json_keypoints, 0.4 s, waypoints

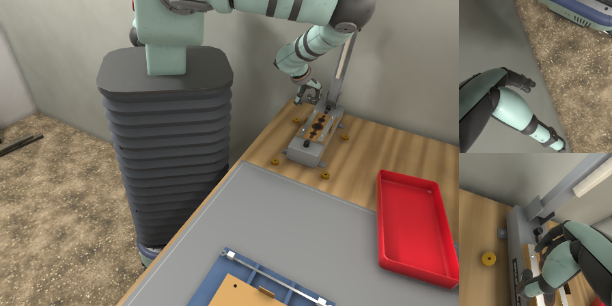R 419 -88 854, -1 1 -100, 99 17 -1, 20, tips 14 14 91, 15 57 91, 5 37 62. L -102 383 500, -68 30 -67, -70 0 71, 81, tips 13 10 103, 18 -89 104, 3 -89 105. Base. Camera -2 -906 1366, 15 75 -64, 98 -17 3
{"right": {"points": [419.9, -88.4, 973.8, 398.9, -91.2, 854.0, 438.6, -84.4, 853.6], "thumb": [13.6, 14.0, 91.2], "index": [14.6, 56.9, 91.2], "middle": [5.5, 37.0, 62.4]}, "left": {"points": [-20.4, 347.1, 580.1, -137.4, 382.9, 536.1, -67.0, 383.4, 464.2], "thumb": [12.7, 10.3, 103.3], "index": [17.8, -89.0, 104.3], "middle": [3.4, -89.5, 105.3]}, "base": [0.0, 0.0, 0.000]}

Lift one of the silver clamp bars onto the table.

{"right": {"points": [424.8, -109.9, 972.9, 407.6, -104.2, 853.0, 440.9, -114.1, 852.8], "thumb": [14.0, 20.6, 90.5], "index": [14.6, 57.2, 91.4], "middle": [5.2, 36.9, 63.0]}, "left": {"points": [-20.2, 347.3, 580.0, -137.3, 383.2, 535.9, -66.8, 383.6, 464.1]}, "base": [0.1, 0.0, 0.000]}
